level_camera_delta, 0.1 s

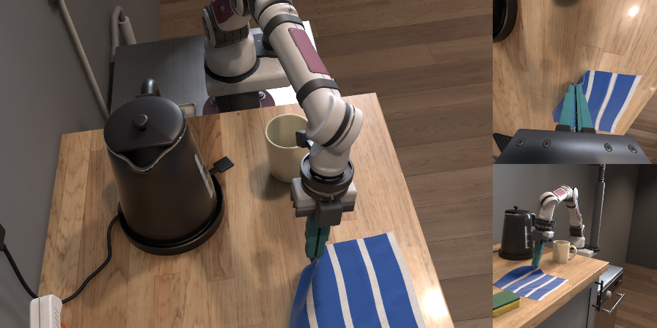R 29 766 455, -11 99 -12, 98 13 15, 2. Camera 816, -7 77 63, 100 10 0

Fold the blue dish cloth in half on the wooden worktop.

R535497488488498512502
